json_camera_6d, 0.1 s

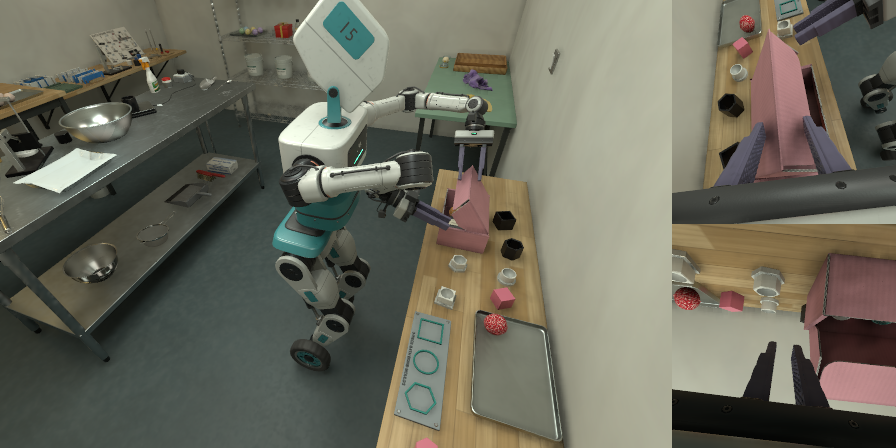R 359 -4 1083, 88 47 -5, 37 -63 68, 22. L 486 -170 1201, -10 100 0, -93 -9 36, 54. Base. Camera 852, -3 -76 -65
{"right": {"position": [0.359, -0.004, 1.083], "rotation": [-0.283, 0.618, 0.733, 0.374, -0.633, 0.678], "gripper": 0.022}, "left": {"position": [0.486, -0.170, 1.201], "rotation": [-0.357, -0.033, -0.933, -0.929, -0.093, 0.359], "gripper": 0.054}, "base": [0.000, 0.000, 0.000]}

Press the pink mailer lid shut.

{"right": {"position": [0.359, -0.003, 1.081], "rotation": [-0.283, 0.619, 0.733, 0.378, -0.630, 0.678], "gripper": 0.022}, "left": {"position": [0.475, -0.159, 1.218], "rotation": [-0.446, -0.031, -0.894, -0.895, 0.031, 0.446], "gripper": 0.054}, "base": [0.000, 0.000, 0.000]}
